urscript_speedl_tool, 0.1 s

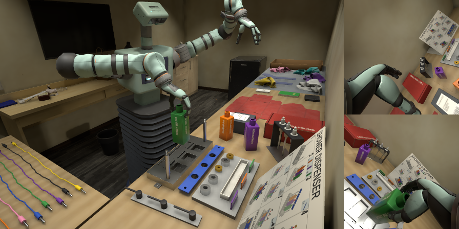R 11 287 677, 1 100 0, 82 -1 -57, 45, tips 13 12 105, 20 69 105, 5 69 105. L 352 82 1008, 0 100 0, -65 0 76, 81, tips 13 10 103, 18 -89 104, 3 -90 105. Base. Camera 544, -2 40 92, 100 6 0

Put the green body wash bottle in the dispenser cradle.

speedl(in_tool([-0.082, 0.014, 0.132, 0.00, -0.02, 0.04]), a=5) # right
rq_move(161) # right
set_thumb([0.000, 0.000, 0.000]) # right
set_index([0.000, 0.000, 0.000]) # right
set_middle([0.000, 0.000, 0.000]) # right
speedl(in_tool([0.004, -0.001, 0.000, 0.00, 0.00, 0.00]), a=5) # left
rq_move(0) # left
set_thumb([0.000, 0.000, 0.000]) # left
set_index([0.000, 0.000, 0.000]) # left
set_middle([0.000, 0.000, 0.000]) # left
set_base([0.000, 0.000, 0.00])
